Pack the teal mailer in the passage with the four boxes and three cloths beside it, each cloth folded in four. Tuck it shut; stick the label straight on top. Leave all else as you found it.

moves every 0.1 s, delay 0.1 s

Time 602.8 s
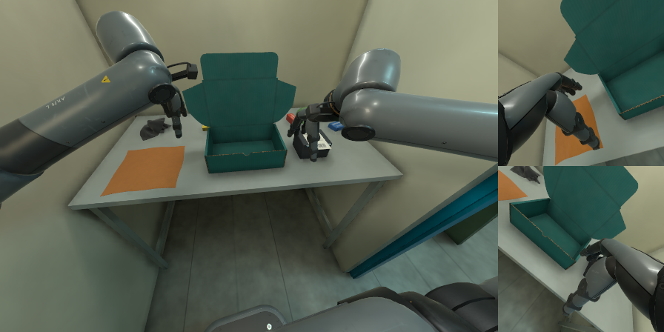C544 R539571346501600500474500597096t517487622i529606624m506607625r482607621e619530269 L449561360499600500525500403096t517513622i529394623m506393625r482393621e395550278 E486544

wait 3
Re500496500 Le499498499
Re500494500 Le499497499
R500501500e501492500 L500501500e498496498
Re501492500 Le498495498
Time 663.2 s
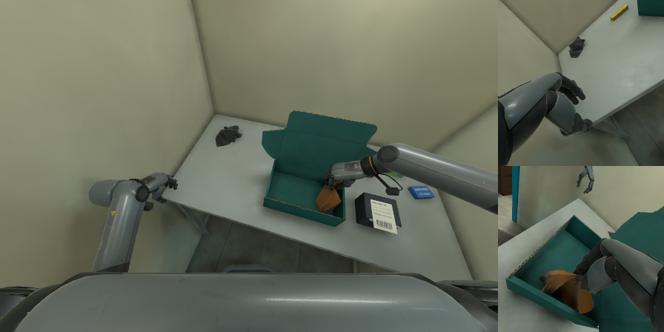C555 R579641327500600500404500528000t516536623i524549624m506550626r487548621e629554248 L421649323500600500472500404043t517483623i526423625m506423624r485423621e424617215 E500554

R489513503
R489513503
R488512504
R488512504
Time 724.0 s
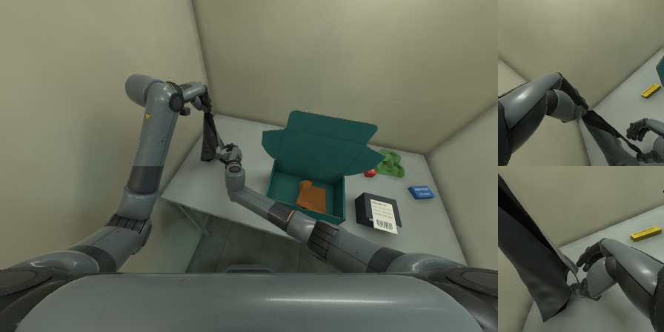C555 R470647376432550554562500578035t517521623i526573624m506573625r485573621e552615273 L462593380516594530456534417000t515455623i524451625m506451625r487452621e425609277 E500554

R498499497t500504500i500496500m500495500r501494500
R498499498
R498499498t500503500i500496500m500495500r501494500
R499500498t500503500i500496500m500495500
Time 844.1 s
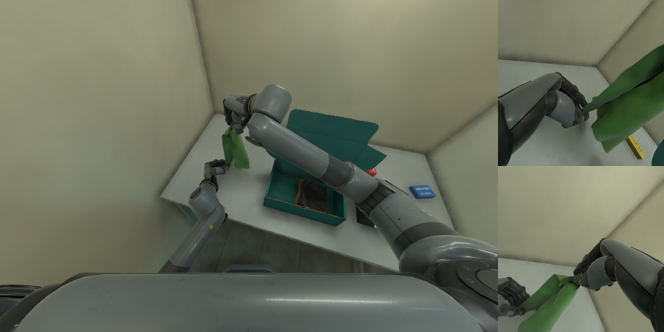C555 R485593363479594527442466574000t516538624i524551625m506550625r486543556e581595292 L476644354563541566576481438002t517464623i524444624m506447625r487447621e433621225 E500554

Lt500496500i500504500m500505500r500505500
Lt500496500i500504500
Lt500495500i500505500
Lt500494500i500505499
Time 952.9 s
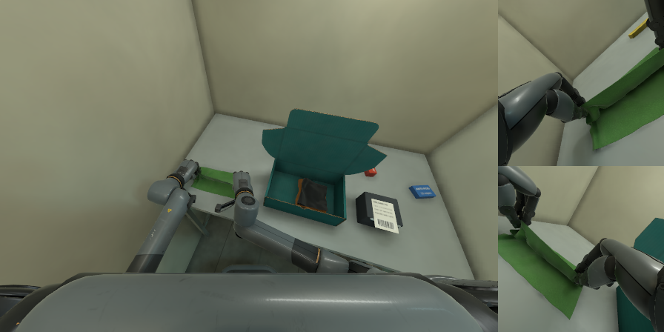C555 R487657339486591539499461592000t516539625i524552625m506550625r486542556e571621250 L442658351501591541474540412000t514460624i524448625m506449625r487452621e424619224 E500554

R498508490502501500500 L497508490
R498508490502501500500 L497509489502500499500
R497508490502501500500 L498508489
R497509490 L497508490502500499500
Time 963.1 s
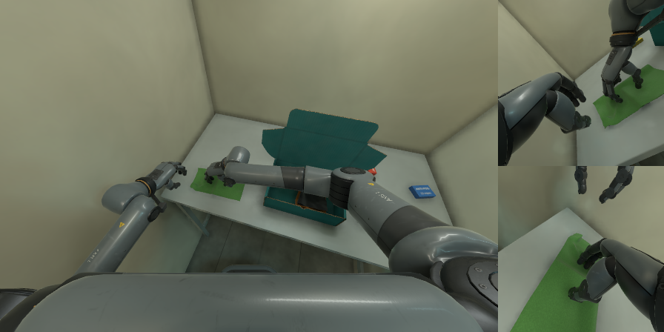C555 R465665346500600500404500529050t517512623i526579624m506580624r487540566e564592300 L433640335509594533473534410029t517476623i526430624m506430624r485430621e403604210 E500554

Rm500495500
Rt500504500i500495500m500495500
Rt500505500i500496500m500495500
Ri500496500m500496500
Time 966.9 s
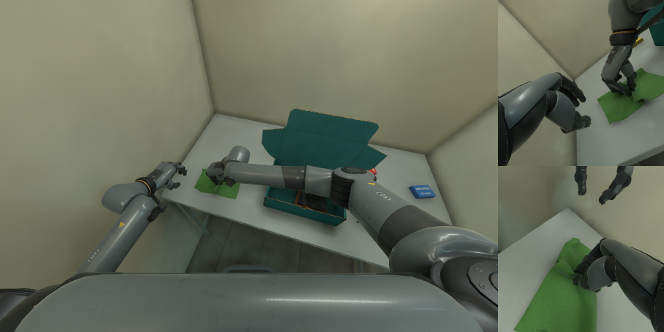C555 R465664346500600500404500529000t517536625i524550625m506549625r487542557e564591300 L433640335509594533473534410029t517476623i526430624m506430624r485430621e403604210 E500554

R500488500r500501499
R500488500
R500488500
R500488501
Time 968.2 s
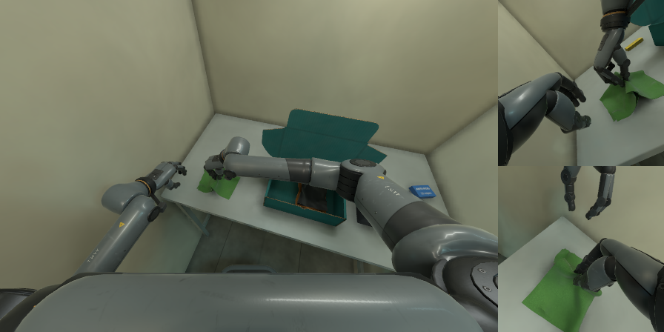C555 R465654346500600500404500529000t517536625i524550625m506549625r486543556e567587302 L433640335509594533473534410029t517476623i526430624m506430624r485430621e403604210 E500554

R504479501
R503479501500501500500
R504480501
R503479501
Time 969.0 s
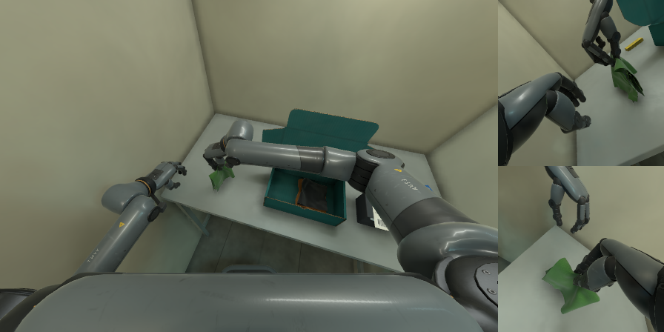C555 R468636347500600500405500531000t517536625i524550625m506549625r486543556e573581305 L433640335509594533473534410029t517476623i526430624m506430624r485430621e403604210 E500554

R504480501
R503481501500501500500
R502488501
hold
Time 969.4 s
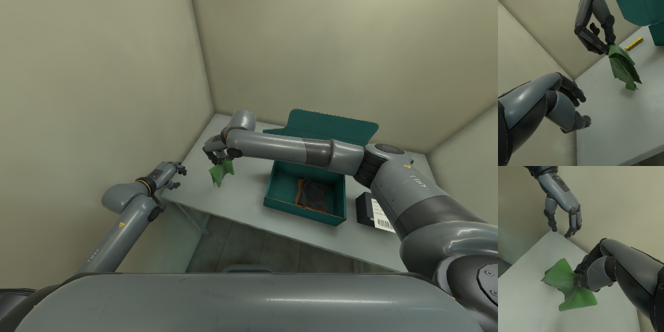C555 R470628347500600500405500532000t517536625i524550625m506549625r486543556e575578306 L433640335509594533473534410029t517476623i526430624m506430624r485430621e403604210 E500554

hold
hold
hold
hold
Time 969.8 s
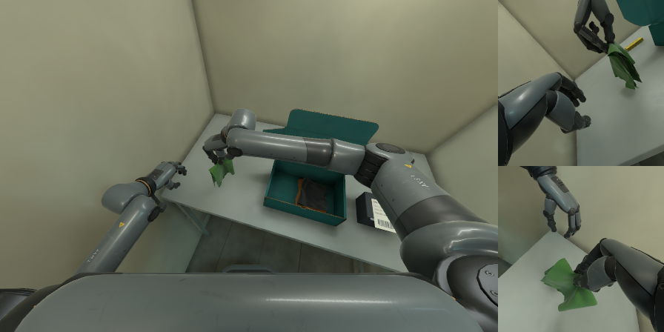C555 R470628347500600500405500532000t517536625i524550625m506549625r486543556e576577306 L433640335509594533473534410029t517476623i526430624m506430624r485430621e403604210 E500554

hold
hold
hold
hold
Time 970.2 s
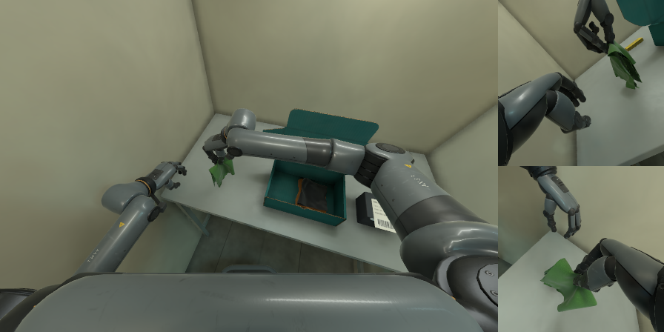C555 R470628347500600500405500532000t517536625i524550625m506549625r486543556e576577306 L433640335509594533473534410029t517476623i526430624m506430624r485430621e403604210 E500554

hold
hold
hold
R509491500500499500500
R518482501e518487499
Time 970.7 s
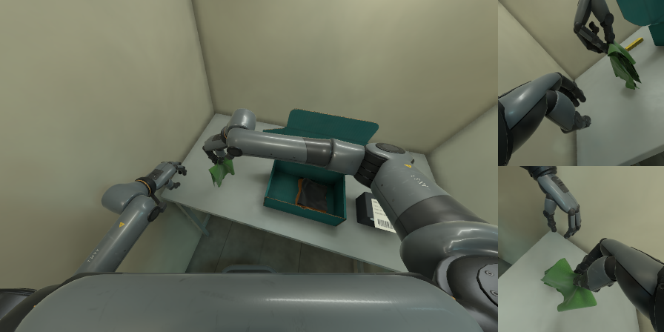C555 R470628347500600500405500532000t517536625i524550625m506549625r486543556e576577306 L433640335509594533473534410029t517476623i526430624m506430624r485430621e403604210 E500554

R522479502500499500500
R523479501
R523480500500499500500
R522481500500498500500
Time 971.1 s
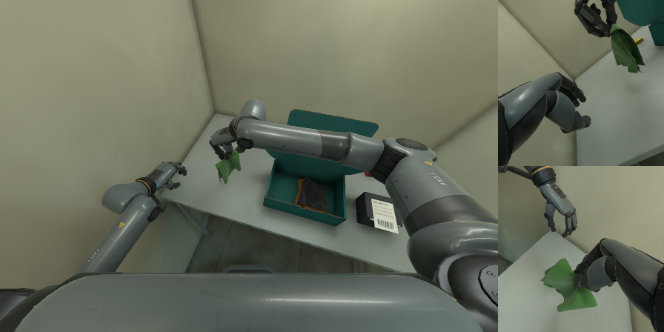C555 R478620348500600500405500531000t517536625i524550625m506549625r486543556e583572305 L432640335509594533473534410029t517476623i526430624m506430624r485430621e403604210 E500554

R523483500
R525485499
R528488497
R531491495
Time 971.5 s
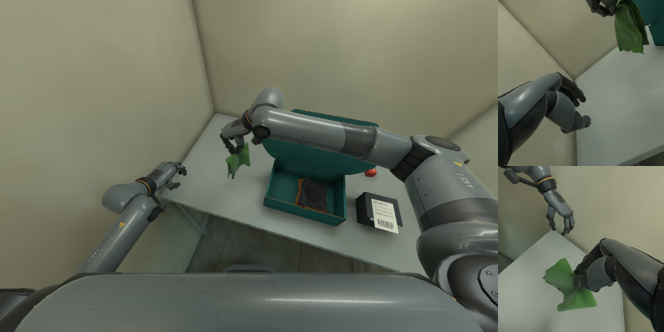C555 R488612348500600500404500529000t517536625i524550625m506549625r486543556e592568302 L433641335509594533473534410029t517476623i526430624m506430624r485430621e404604210 E500554

R533495494
R534497493
R535498492
R535498492
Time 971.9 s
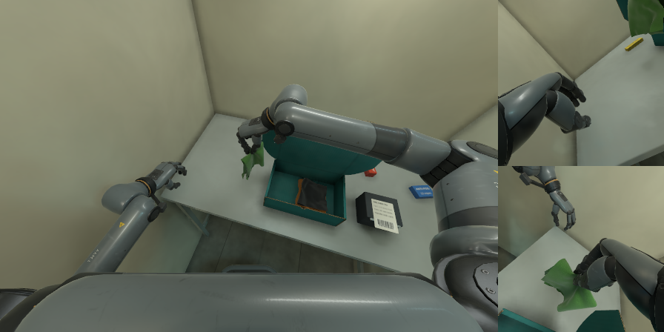C555 R502610345500600500404500529000t517536625i524550625m506549625r486543556e603565295 L433640335509594533473534410029t517476623i526430624m506430624r485430621e403604210 E500554

R536499492e524487477
R535499493e522485477
R535499493
R535499492
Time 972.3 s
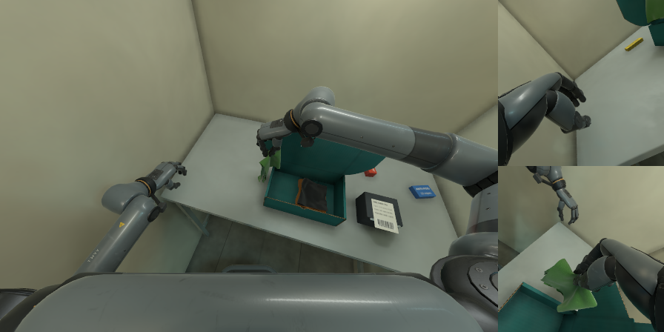C555 R518609342500600500404500529000t517536625i524550625m506549625r486543556e614560285 L433640335509594533473534410029t517476623i526430624m506430624r485430621e403604210 E500554

R535498492
R535498492
R534499492
R534501492
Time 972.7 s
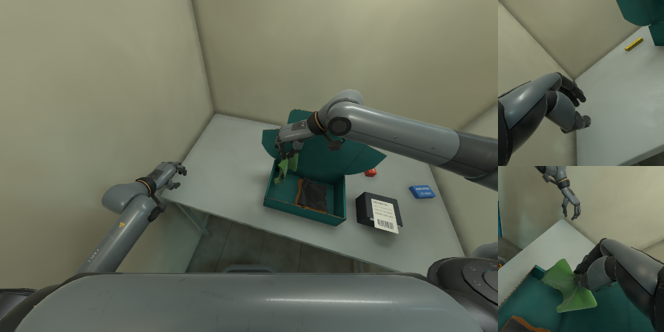C555 R533608339500600500404500529000t517536625i524550625m506549625r486543556e622554273 L433641335509594533473534410029t517476623i526430624m506430624r485430621e403604210 E500554

R532501493500498500500
R530501493
R528502493499498500500
R527503493499497499500
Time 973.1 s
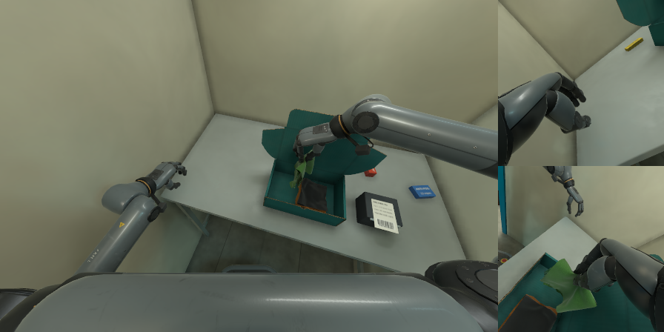C555 R547609336499600500404499527000t517536625i524550625m506549625r486543556e626547263 L433641335509594533473534410029t517476623i526430624m506430624r485430621e403604210 E500554

R527503493
R527503493500498500500
R526503493500497500500
R526504493
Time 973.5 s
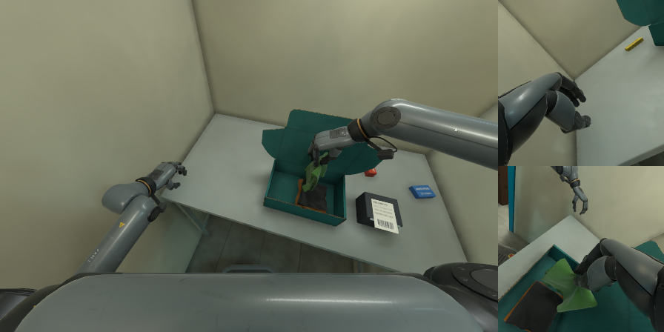C555 R559610333500600500403500524000t517536625i524550625m506549625r486543556e627541256 L433641335509594533473534410029t517476623i526430624m506430624r485430621e403604210 E500554

R524505494499498500500
R522506494500498500500
R519508495
R516510495499499499500
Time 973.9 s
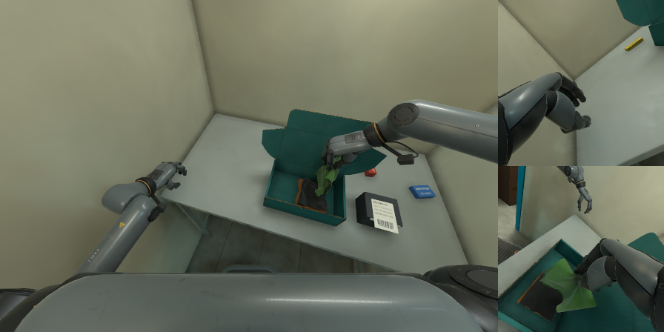C555 R569612330499600500402499521000t517536625i524550625m506549625r486543556e627536251 L433641335509594533473534410029t517476623i526430624m506430624r485430621e403604210 E500554

R514511496
R512512497
R510512498
R509512498
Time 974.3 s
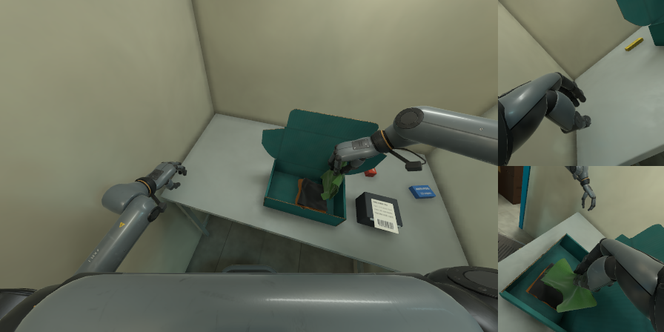C555 R575617328500600499402500520000t517536625i524550625m506549625r486543556e627535250 L433641335509594533473534410029t517476623i526430624m506430624r485430621e403604210 E500554

R509512497
R508511497
R507510497
R507510498
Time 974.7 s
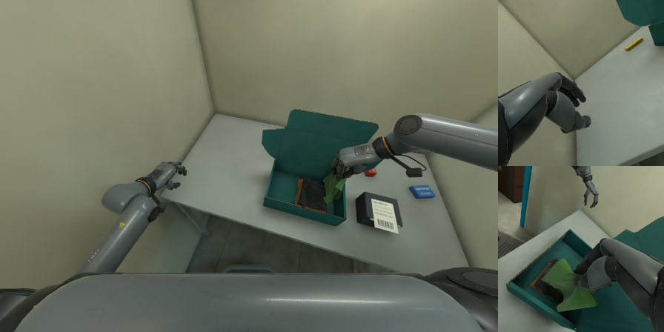C555 R579622327500600499402500520000t517536625i524550625m506549625r486543556e628537250 L433640335509594533473534410029t517476623i526430624m506430624r485430621e403604210 E500554

R507510498
R506509498
R504505498
hold
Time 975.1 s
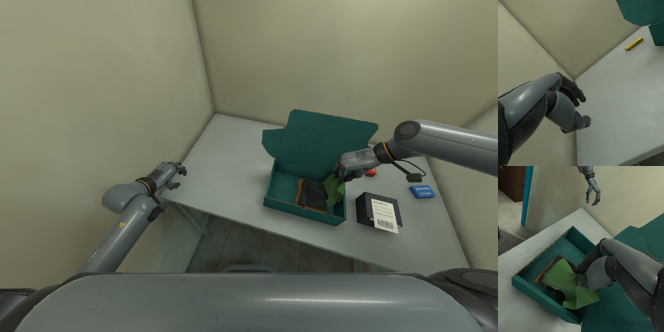C555 R582626326500600499402500520000t517536625i524550625m506549625r486543556e628538250 L433641335509594533473534410029t517476623i526430624m506430624r485430621e403604210 E500554

R500500500
hold
hold
hold
hold
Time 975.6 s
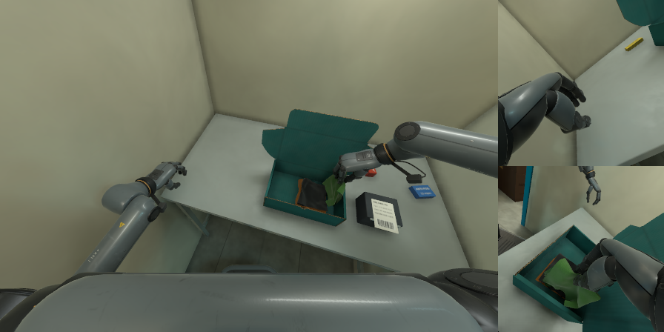C555 R582627326500600499402500520000t517536625i524550625m506549625r486543556e628538250 L433641335509594533473534410029t517476623i526430624m506430624r485430621e403604210 E500554

hold
hold
R500503500499501495500
R499507500498501490500
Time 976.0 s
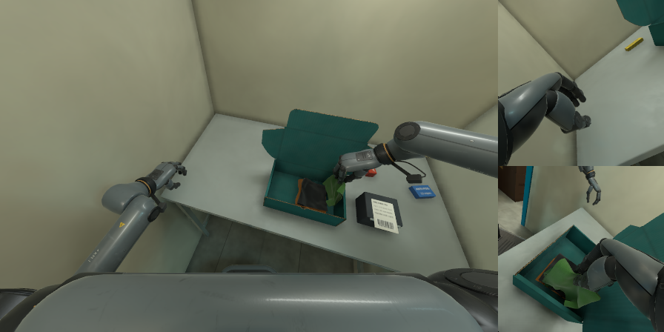C555 R583627326501600499402501520000t517536625i524550625m506549625r486543556e628538250 L433641335509594533473534410029t517476623i526430624m506430624r485430621e403604210 E500554

R498508500498501488500
R498507501497502488500
R497507500497502488500e499507510
R495507501498501488500
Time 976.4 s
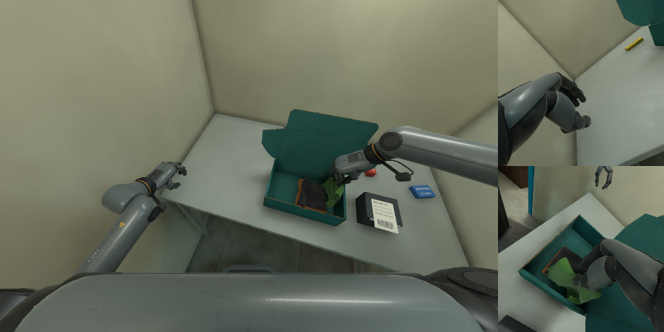C555 R583630326518598495404519522000t517536625i524550625m506549625r486543556e628541252 L433640335509594533473534410029t517476623i526430624m506430624r485430621e403604210 E500554

R492506502498501491500
R490505503499501494500
R488504504499501495500
R486503504499501496500
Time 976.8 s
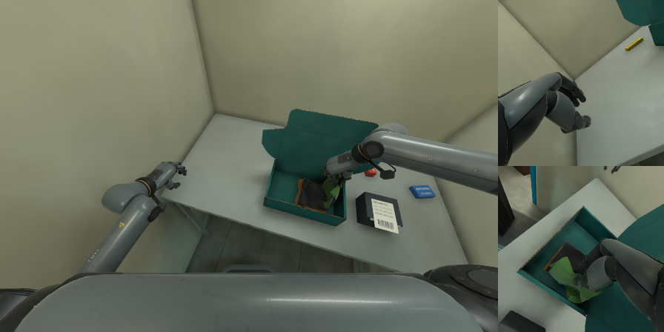C555 R579633327530595492408531523000t517536625i524550625m506549625r486543556e628545256 L433640335509594533473534410029t517476623i526430624m506430624r485430621e403604210 E500554

R485504504499500496500
R485505504499500496500
R485506504500501497500
R486507504
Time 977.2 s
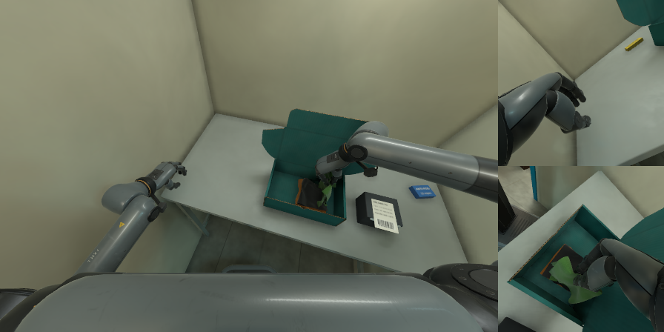C555 R573634329536593490410537523000t517536624i524550625m506549625r486543556e627551261 L433640335509594533473534410029t517476623i526430624m506430624r485430621e403604210 E500554

R487507504
R488508504
R488509503
R488509503
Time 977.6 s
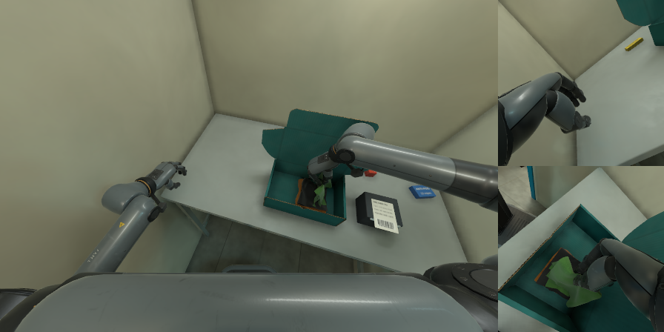C555 R568638331536593490410537524000t517536624i524550625m506549625r486543556e625557265 L433640335509594533473534410029t517476623i526430624m506430624r485430621e403604210 E500554

R489509503
R489510503
R490511503
R491512503
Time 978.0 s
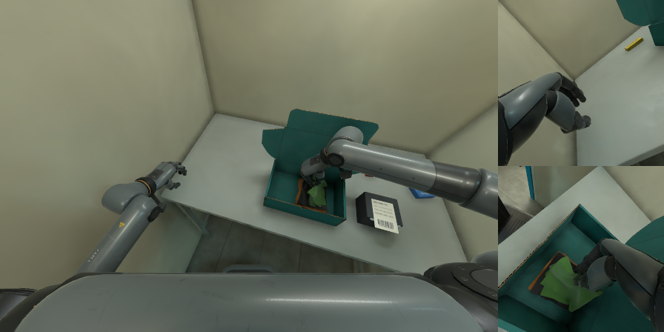C555 R563642332536593490410537524000t517536624i524550625m506549625r486543556e623562268 L433640335509594533473534410029t517476623i526430624m506430624r485430621e403604210 E500554

R491512502
R491512502
R493511502
R494511502
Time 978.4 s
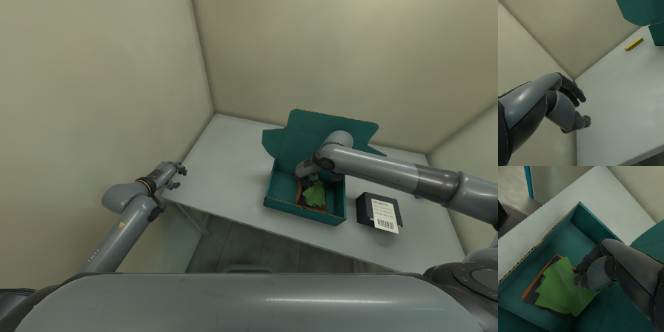C555 R559647333536593491410537523000t517536624i524550625m506549625r486543556e621567271 L433640335509594533473534410029t517476623i526430624m506430624r485430621e403604210 E500554

R495511501
R496512501500501500500
R496512501
R495511501
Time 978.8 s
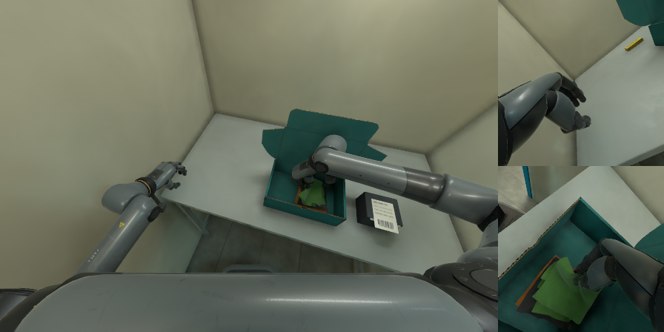C555 R557652334536593490411537524000t516536624i524550625m506549625r486543556e619570272 L433640335509594533473534410029t517476623i526430624m506430624r485430621e403604210 E500554

hold
R499502500
hold
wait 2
R501501500
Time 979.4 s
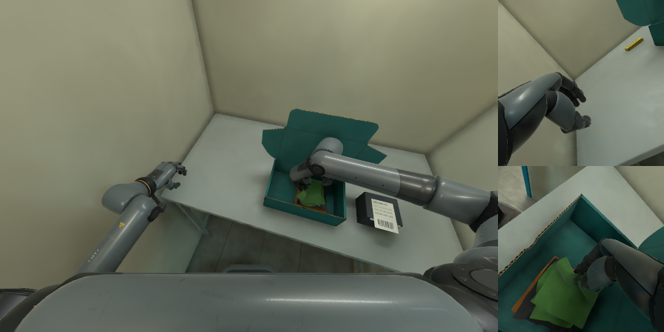C555 R556655334536593490410537524000t516536624i524550625m506549625r486543556e618572273 L433640335509594533473534410029t517476623i526430624m506430624r485430621e403604210 E500554

R503502499
R503503498
R503504498
R503504499
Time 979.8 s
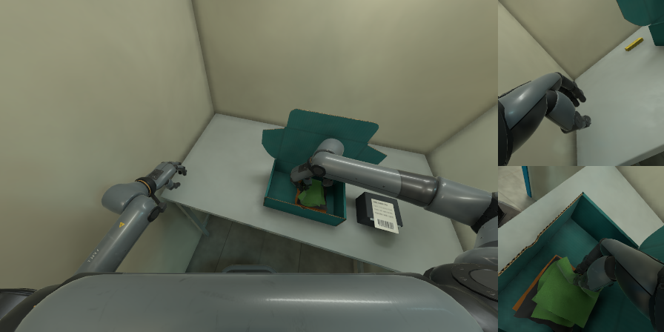C555 R557656334536593490410537524000t516536624i524550625m506549625r486543556e618572272 L433640335509594533473534410029t517476623i526430624m506430624r485430621e403604210 E500554

R503503499
R502502499
hold
hold
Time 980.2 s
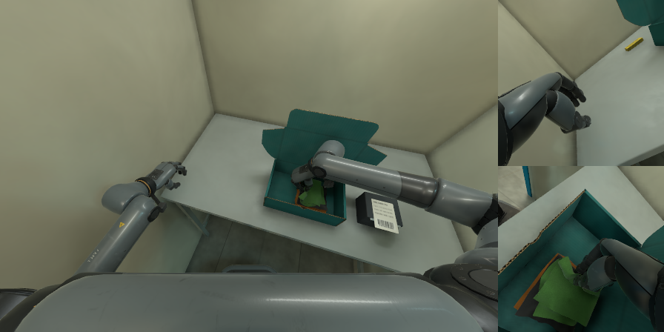C555 R558657333536593490410537524000t516536624i524550625m506549625r486543556e618573272 L433640335509594533473534410029t517476623i526430624m506430624r485430621e403604210 E500554

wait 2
R499500500t502520493i499489496m500491495r500500501
Rt501514496i500495498m500496497r500499504
R499499500t501502498i501506500m500507499r500497507
R499499500t500504499i500504500m500504499r500499506
R498499500t500498499i501509499m500510500r500500506
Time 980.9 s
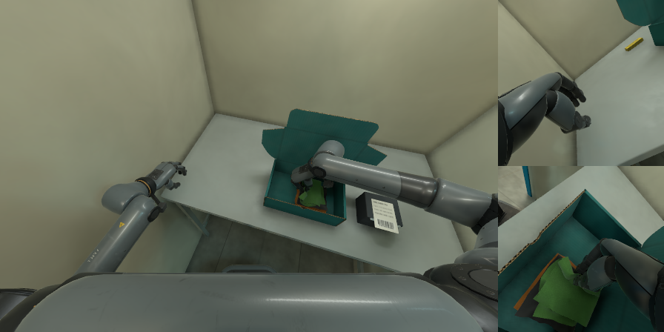C555 R558657333536593490410537524000t517536624i524552625m506551625r487541560e618573272 L433640335509594533473534410029t517476623i526430624m506430624r485430621e403604210 E500554

R498499500t500499500i501506499m500505500r500500504
R498499501t500493500i501509499m500508500
R499499501t500497500i500503500m500502500
R499499500t500492500i501506500m500507500
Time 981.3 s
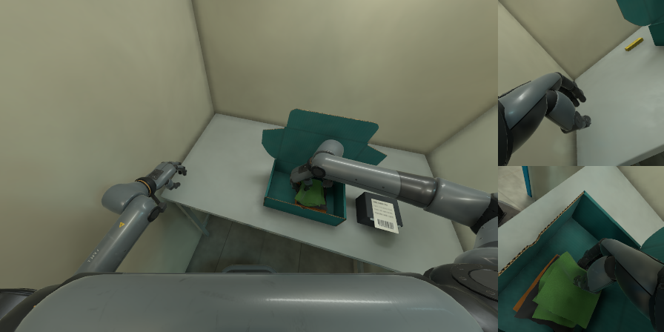C555 R557656333536593490410537524008t517535623i525560624m506559624r487541566e618573272 L433640335509594533473534410029t517476623i526430624m506430624r485430621e403604210 E500554

R499498500t500489500i501509501m500510500
hold
R499499500t500494500
R498494500500501502500
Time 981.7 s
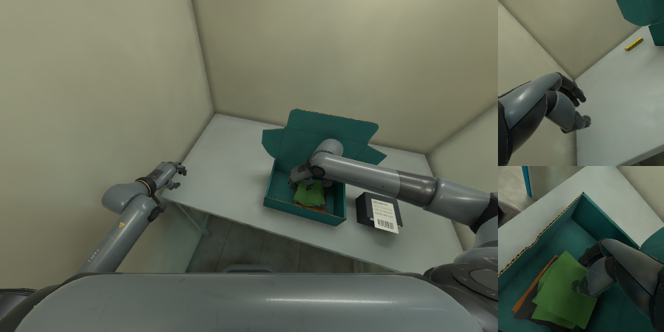C555 R557656334536593490410537524028t517524624i526569625m506569624r487540566e618573273 L433640335509594533473534410029t517476623i526430624m506430624r485430621e403604210 E500554

R497487500501501504500
R497484500502501505500
R497484500501501506500
R497484500501501506500
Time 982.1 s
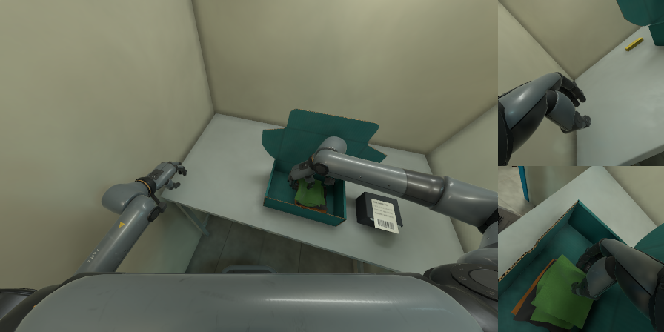C555 R555651334531595491409533526032t517522623i526571625m506571624r487540566e619571271 L433640335509594533473534410029t517476623i526430624m506430624r485430621e403604210 E500554

R498482500502501505500
R500477496503504507500
R502470492504507510500e514472479
R503467490504507511500
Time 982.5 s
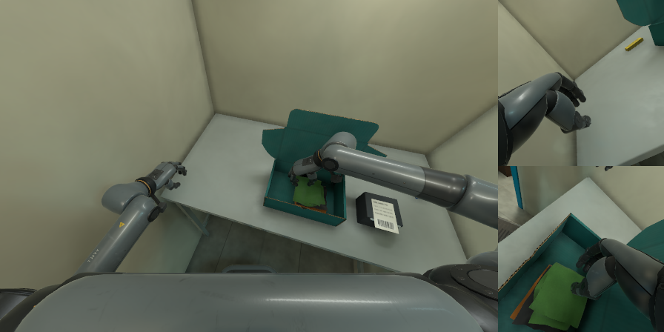C555 R554643333522597493407523530032t517522623i526571625m506571624r487540566e623565267 L433640334509594533473534410029t517476623i526430624m506430624r485430621e403604210 E500554

R503467490504507511500
R503467490504508511500
R503469491504507510500
R502482494502504506500
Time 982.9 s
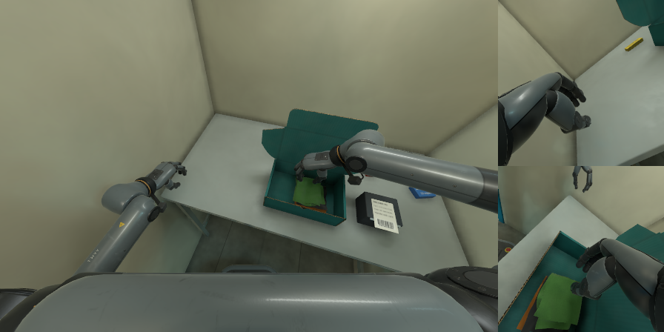C555 R555629329505600498409506541032t517522623i526571625m506571624r487540566e628550256 L433640335509594533473534410029t517476623i526430624m506430624r485430621e403604210 E500554

R500495498
hold
hold
hold
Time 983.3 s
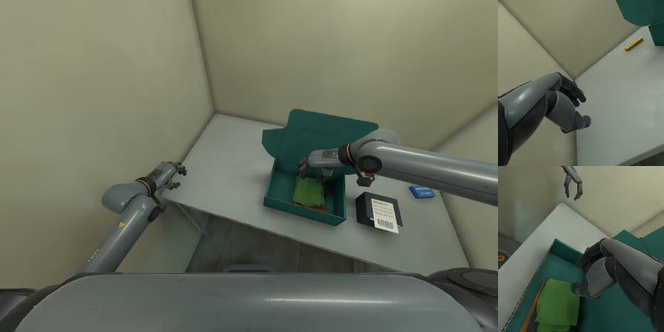C555 R555624327500600500410500544032t517522623i526571625m506571624r487540566e628544253 L433640335509594533473534410029t517476623i526430624m506430624r485430621e403604210 E500554

hold
hold
R498500498500498500500
R494501497500495500500e500508502
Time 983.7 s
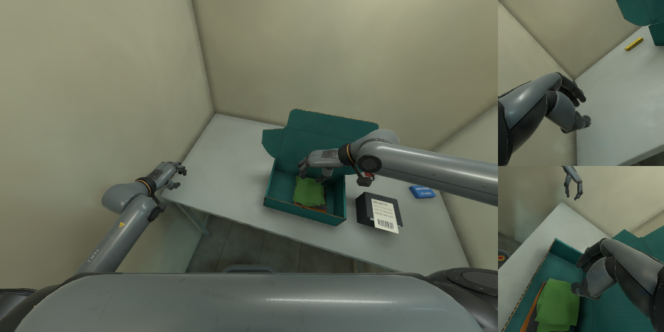C555 R555624327500600500410500544032t517522623i526571625m506571624r487540566e628544253 L433640335509594533473534410029t517476623i526430624m506430624r485430621e403604210 E500554

R490501495501492500500e501516500
R489501494502490500500e501524498 Le500500500
R490500492502488500500e500529496
R492499492503487500500e500534491
